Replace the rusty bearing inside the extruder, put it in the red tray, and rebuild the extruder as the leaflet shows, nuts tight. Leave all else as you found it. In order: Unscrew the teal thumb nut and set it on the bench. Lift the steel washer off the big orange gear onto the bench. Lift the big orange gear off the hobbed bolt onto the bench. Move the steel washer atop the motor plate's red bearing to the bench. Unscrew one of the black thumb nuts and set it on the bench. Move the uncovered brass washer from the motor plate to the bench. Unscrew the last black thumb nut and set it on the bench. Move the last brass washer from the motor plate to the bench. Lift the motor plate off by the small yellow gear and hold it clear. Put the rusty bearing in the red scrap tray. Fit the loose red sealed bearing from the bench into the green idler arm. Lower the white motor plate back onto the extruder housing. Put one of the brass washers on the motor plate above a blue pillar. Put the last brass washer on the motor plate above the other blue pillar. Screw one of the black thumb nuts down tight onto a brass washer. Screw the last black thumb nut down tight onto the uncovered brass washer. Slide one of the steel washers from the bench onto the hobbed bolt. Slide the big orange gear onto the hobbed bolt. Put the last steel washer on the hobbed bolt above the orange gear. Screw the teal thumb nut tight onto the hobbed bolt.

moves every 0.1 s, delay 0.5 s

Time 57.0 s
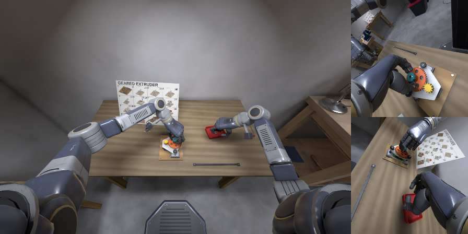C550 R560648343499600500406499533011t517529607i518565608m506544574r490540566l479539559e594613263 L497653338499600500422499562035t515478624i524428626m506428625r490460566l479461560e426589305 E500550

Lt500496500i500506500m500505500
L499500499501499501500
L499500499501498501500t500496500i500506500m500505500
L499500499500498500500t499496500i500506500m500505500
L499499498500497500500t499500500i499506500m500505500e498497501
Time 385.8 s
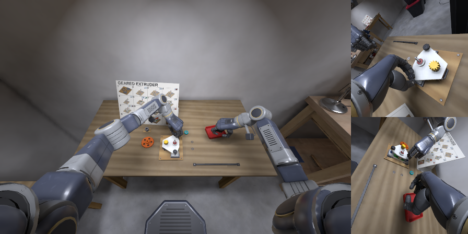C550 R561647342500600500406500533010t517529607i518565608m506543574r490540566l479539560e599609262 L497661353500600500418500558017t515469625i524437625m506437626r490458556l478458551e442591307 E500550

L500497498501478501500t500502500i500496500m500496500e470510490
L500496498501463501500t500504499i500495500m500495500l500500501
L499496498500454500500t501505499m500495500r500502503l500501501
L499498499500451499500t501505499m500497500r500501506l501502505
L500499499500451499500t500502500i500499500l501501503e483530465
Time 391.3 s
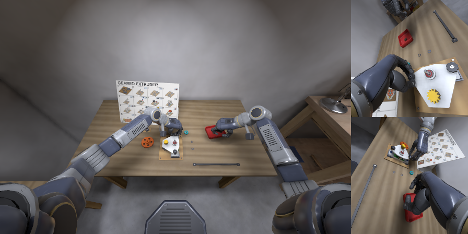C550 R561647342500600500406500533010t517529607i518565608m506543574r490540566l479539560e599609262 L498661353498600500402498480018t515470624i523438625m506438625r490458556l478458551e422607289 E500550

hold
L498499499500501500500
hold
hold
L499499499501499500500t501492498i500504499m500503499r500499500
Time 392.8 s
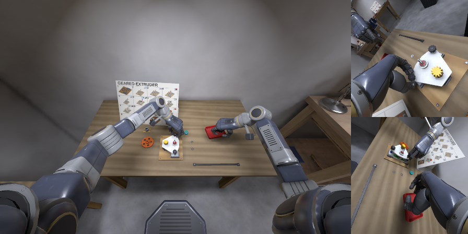C550 R561647342500600500406500533010t517529607i518565608m506543574r490540566l479539560e599609262 L498661352499600500406499534024t514474624i524435625m506435625r490458556l478458551e435595303 E500550

L499499500500453500500m500499500r500500504l501501505
L498499500500453501500l500500503
L499500499500452501500r500500502l500500502
L499501498500450501500l500500502
L499501497500448501500r500500502
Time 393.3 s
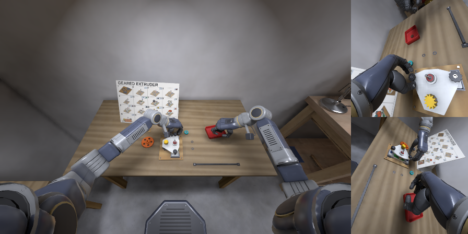C550 R561647342500600500406500533010t517529607i518565608m506543574r490540566l479539560e599609262 L498660353500600500415500447030t514476624i524431625m506431625r491460560l478460554e422610286 E500550

L499502497500447501500r500500502l500500501e534495517
L499501498500446501500
L499500499500446501500
L500501498499446501500
L499502499499447501500
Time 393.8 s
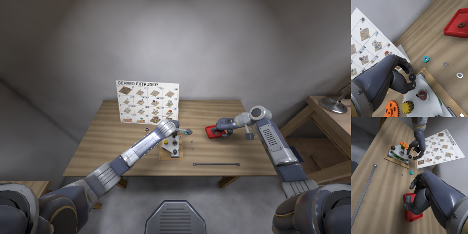C550 R561647342500600500406500533010t517529607i518565608m506543574r490540566l479539560e599609262 L498660353501600499491500400031t514476624i524430625m506430625r491460564l479461559e432619277 E500550

L499502499500465501500
L500500498500487501500
hold
hold
Lt501498500i500502500m500502500
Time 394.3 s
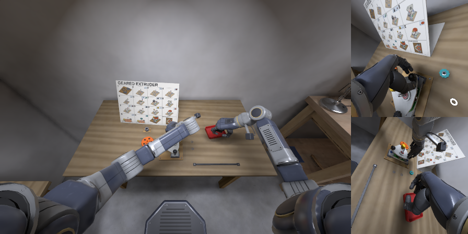C550 R561647342500600500406500533010t517529607i518565608m506543574r490540566l479539560e599609262 L497661353501600500580500440031t514476624i524430625m506430625r491460566l478461559e453614287 E500550

Lt501495500i500505500m500504500
L499500499500501500500m500504500
L499500499500502499500t500496500i500505500m500504500
L498499499500502499500t500496500i500505500m500504500
L498499499500502500500t500501500i500505500m500504500
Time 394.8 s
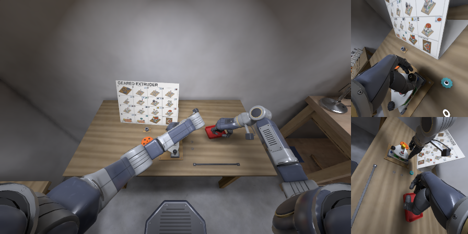C550 R561647342500600500406500533010t517529607i518565608m506543574r490540566l479539560e599609262 L497661353500600500591500459031t514476624i524430625m506430625r491460566l478461559e462609291 E500550

L499499498500504500500i500501500m500504500e496499502
L500499498500510500500m500505500
L500499498500527500500t500499500i500502500m499500500
L500499498500544500500t500494499i499505499m500501499
L499499499500551499500t500490498i499507498m500503498r499500497l501500498
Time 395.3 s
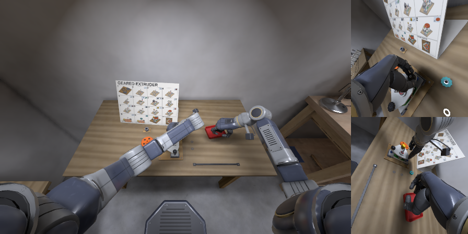C550 R561647342500600500406500533010t517529607i518565608m506543574r490540566l479539560e599609262 L497661353500600500590500456020t515471625i524437626m506436625r491460566l478461559e461609290 E500550

L499499499500553499500t500488497i499508497m500505498e456515478
L499499500501553500500r500500497l501500497
L499499500501553500500r500500497
L500499500500552500500l501500498e468499492
L500498500500551499500i498507498r500500497l500500498
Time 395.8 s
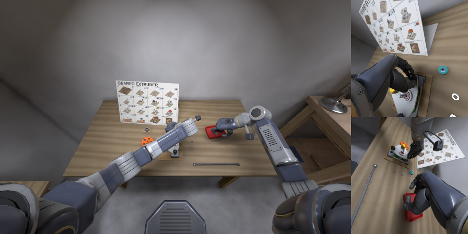C550 R561647342500600500406500533010t517529607i518565608m506543574r490540566l479539560e599609262 L497661353500600499558500419019t516472624i524437626m506439625r490460566l478461559e451615286 E500550

L500498499500549499500
L500499499500547500500r500499497l500500498
L500499498500547500500
L500499498500547499500t501489497r500499498l500499498
L500499497500547499500
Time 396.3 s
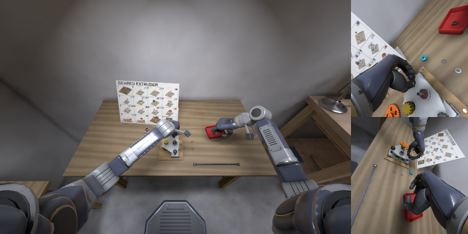C550 R561647342500600500406500533010t517529607i518565608m506543574r490540566l479539560e599609262 L498661353499600499463499407017t515471624i524438625m506439625r490460561l479460555e431619277 E500550

L501499497500549499500
L501499497500549499500r499499499l500499499
L500499498500545499500
L498500498500541500500t502490498m500503499r500499499l500499499
L498500498500531500500t501493498i499506498m500502499r500499499
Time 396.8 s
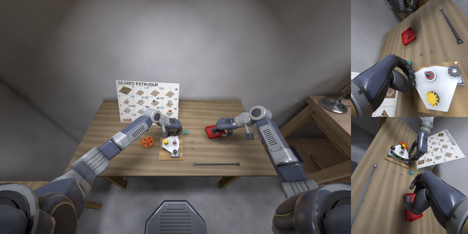C550 R561647342500600500406500533010t517529607i518565608m506543574r490540566l479539560e599609262 L498661353499600500404499471017t515471624i524438626m506439625r490459557l478460552e422609287 E500550

L499499498500515499500r500499500
hold
hold
hold
hold
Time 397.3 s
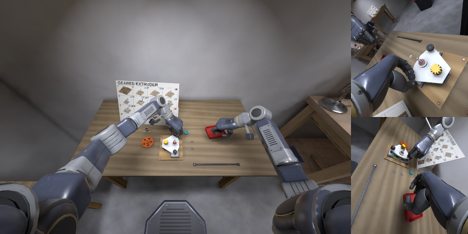C550 R561647342500600500406500533010t517529607i518565608m506543574r490540566l479539560e599609262 L497661353500600500415500552017t515471624i524438626m506439625r490458556l478458551e438595304 E500550

L499499499500499500500t501493499i499505499
L499499499500498500500t500497500i500502500m500501500
L499499498500495500500t500501500i500499500m500499500
L499498497500491500500t500502500i500498500m500498500e487504497
L499497497500478501500t500503500i500497500m500497500
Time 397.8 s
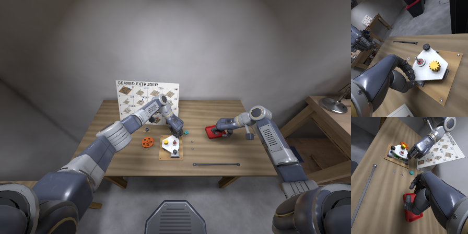C550 R561647342500600500406500533010t517529607i518565608m506543574r490540566l479539560e599609262 L498661353500600500419500558018t515472624i524439625m506439625r490457556l478458551e443593306 E500550

L500496498500463501500t500504500i500496500m500496500
L500496498501454500500i500494500m500494500r500501502l501502502
L500497499501451499500t500501500m500495500r500502506l500501503
L500498500500450499500r500501505l501502506e484528465
L500499500500452500500m500498500l500500504
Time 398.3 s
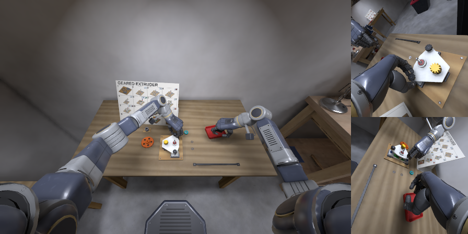C550 R561647342500600500406500533010t517529607i518565608m506543574r490540566l479539560e599609262 L497661352500600500412500548022t515474624i524437626m506438625r490457556l478458551e440594305 E500550

L500499500500453500500r500500502l500500502
L499499500500453500500r500500502l500500502
L498500500500453500500r500500502
L498500499500451500500r500500502
L499501498500449501500l501500501
